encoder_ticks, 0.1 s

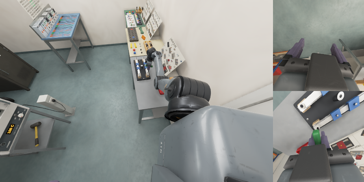R joints 8 35 77 57 -40 -91 -37, 201 -803 1004, 0 -4 -100, -2 -100 4, 20. L joints 29 -2 14 76 -32 -106 20, 579 275 1051, 0 0 -100, 0 -100 0, 94. Torso joints 638. Base. Head -77 60. Camera 175 -65 1754, 11 -49 -87, -98 -22 0
2141,2446,2918,2701,1588,1014,1625,20,2382,2023,2206,2909,1681,838,2276,94,638,0,0,2048,1168,2733

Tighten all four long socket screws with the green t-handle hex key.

2142,2453,2921,2689,1570,1015,1601,11,2383,2023,2206,2909,1681,838,2276,94,638,0,0,2048,1169,2733
